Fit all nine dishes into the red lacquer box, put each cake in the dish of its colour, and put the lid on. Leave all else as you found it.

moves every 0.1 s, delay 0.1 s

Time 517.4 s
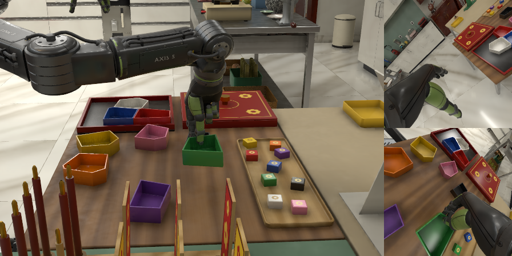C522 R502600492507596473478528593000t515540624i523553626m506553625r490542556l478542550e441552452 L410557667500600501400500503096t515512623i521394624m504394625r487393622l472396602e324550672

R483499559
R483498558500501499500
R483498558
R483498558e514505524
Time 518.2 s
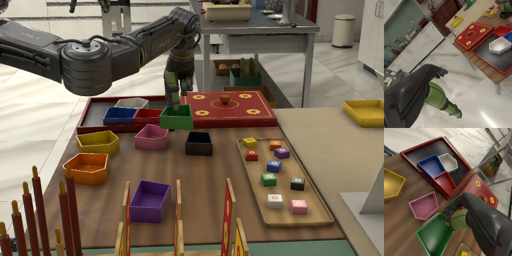C522 R487600542506596473479527594000t515540624i523553626m506553625r490542556l478542550e451558472 L410557667500600501400500503096t515512623i521394624m504394625r487393622l472396602e324550672

R483498558
R483498558500501499500e511501544
R483498557e508500544
R483499557e506499548
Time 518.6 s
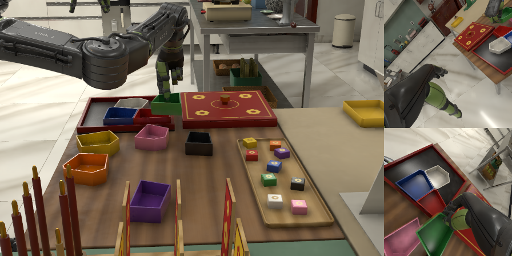C522 R480600568507596473480528594000t515540624i523553626m506553625r490542556l478542550e456559491 L410557667500600501400500503096t515512623i521394624m504394625r487393622l472396602e324550672

R484500556
R485501555
R486505546
R489509533501501499500t501517493r499501500
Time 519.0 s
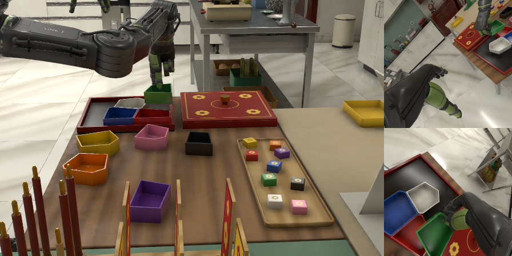C522 R473602591506596473480528594000t515540624i523553626m506553625r490542556l478542550e455559512 L409557667500600501400500503096t515512623i521394624m504394625r487393622l472396602e324550672

R494508518
R497504507
R500500500500500500500
hold
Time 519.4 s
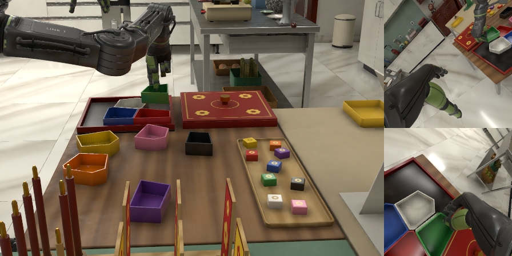C522 R472604596507596473481528594000t515539624i523553626m506553625r490543556l478542550e454560516 L409557667500600501400500503096t515512623i521394624m504394625r487393622l472396602e324550672

hold
R502496498500499508500
R503495497499498514500
R503498498500499511500
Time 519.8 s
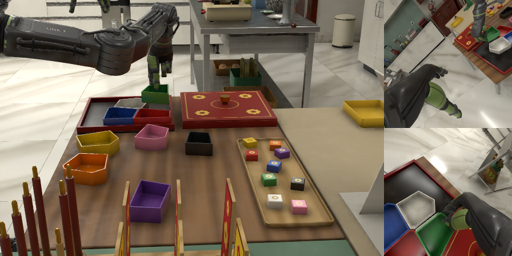C522 R473603596497596473477526594000t515539624i523553626m506553625r490543556l478542550e454560519 L409557667500600501400500503096t515512623i521394624m504394625r487393622l472396602e324550672

R501502499
R500504498
R499504498
R499506498
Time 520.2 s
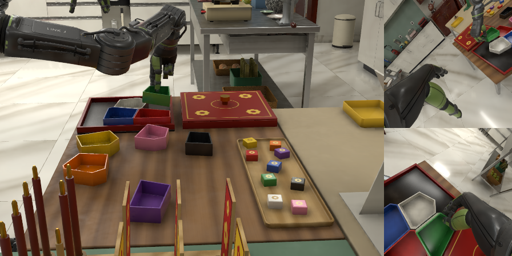C522 R473605596493596473476525594000t515539624i523553626m506553625r490543556l478542550e453561520 L409557667500600501400500503096t515512623i521394624m504394625r487393622l472396602e324550672

R499507499
R498506499499500500500
R497505498
R498504498
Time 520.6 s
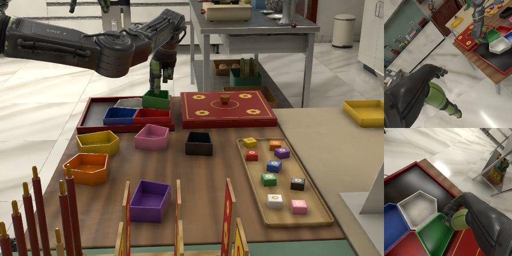C522 R472608596493596472476526594000t515539624i523553626m506553625r490543556l478542550e453563520 L409557667500600500400500503096t515512623i521394624m504394625r487393622l472396602e324550672

R499506498
R499509498
R499511498i499495497
R498511498
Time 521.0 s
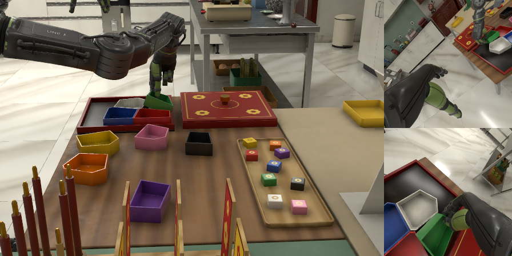C522 R472611596493596472476525594000t512539624i523551625m506553625r490543556l478542550e452564520 L409557667500600501400500503096t515512623i521394624m504394625r487393622l472396602e324550672

R498510498
R498507498
R498507497t504514496i500498500m499494498
Rt501505499i500499500m500498500
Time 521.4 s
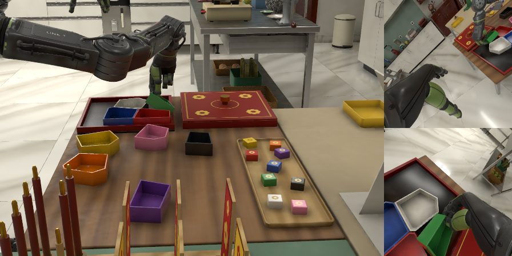C522 R472613596494596473476525594000t512538624i523551624m506553625r490543556l478542550e452565520 L409557667500600501400500503096t515512623i521394624m504394625r487393622l472396602e324550672

Rt500499500i500501500m500502501
Rt500498499i500503499m500504500
R499503498t500496499i500506500m500506500
Rt502494500i501510501m500509500r500498503l500498503
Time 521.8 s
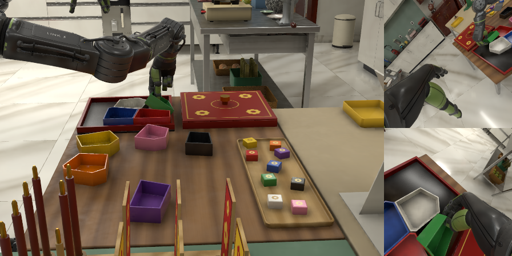C522 R472614595493596472476526594004t512535624i523553624m506556625r490543556l478542550e452566519 L409557667500600500400500503096t515512623i521394624m504394625r487393622l472396602e324551672

R499499499501500500500m500506500r500498506l500499503
Rt502498500r500499504l501498506
Rt502500500r500500503l501499503
Rr500500502l500500502
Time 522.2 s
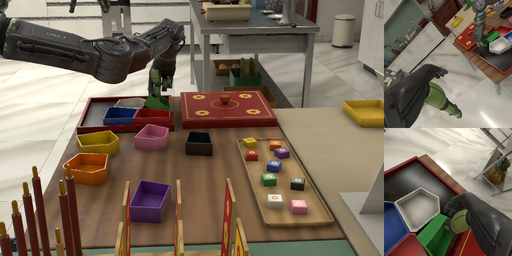C522 R472615595493596473476525594015t514531624i524562625m506562625r490541561l479540556e452566519 L409557667500600501400500503096t515512623i521394624m504394625r487393622l472396602e324550672

Rl501499503
Rr500500502
Rr500500502l501499503
Rr500500502
Rr500500502
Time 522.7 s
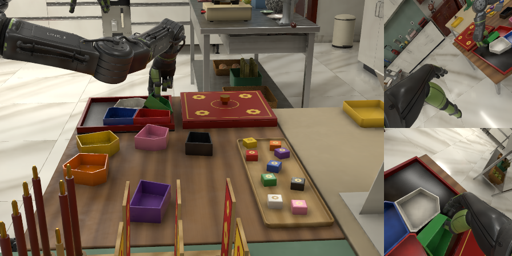C522 R472615595493596473476525594015t515531624i524562625m506562625r490541564l479539559e452566519 L409557667500600501400500503096t515512623i521394624m504394625r487393622l472396602e324550672

R500500498
R500500497r500499501
hold
R500499498
hold
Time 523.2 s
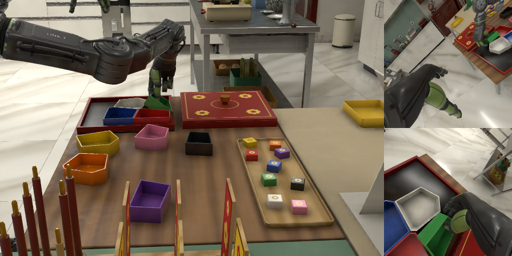C522 R472615595493596473476525594015t515531624i524562625m506562625r490540566l479539559e452566519 L409557667500600501400500503096t515512623i521394624m504394625r487393622l472396602e324550672

hold
R500489499
R500478499
R500470499
R500468499e504483501
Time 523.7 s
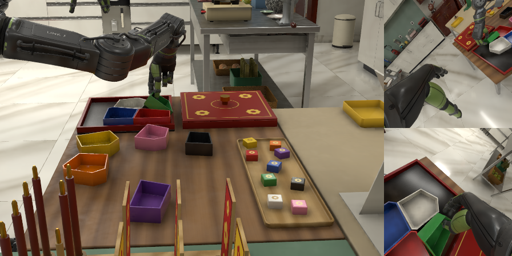C522 R472607595493596473476525594015t515531624i524562625m506562625r490540566l479539559e453563519 L409557667500600500400500503096t515512623i521394624m504394625r487393622l472396602e324550672

R500470499e504483502
R499474499
R499484499
hold
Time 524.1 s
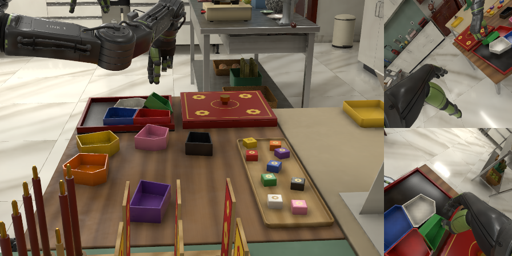C522 R472597595493596473476525594015t515531624i524562625m506562625r490540566l479539559e454557519 L409557667500600500400500503096t515512623i521394624m504394625r487393622l472396602e324551672

hold
hold
R501504499500499503500
R503509498500498507500
R504513498501498509500
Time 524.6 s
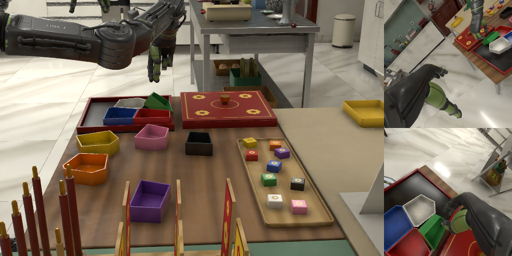C522 R472598595491596472474524594015t515531624i524562625m506562625r490540566l479539559e454558521 L409557667500600501400500503096t515512623i521394624m504394625r487393622l472396602e324551672

R504514498501498510500
R503514498501498510500
R503513499501498509500
R502514499
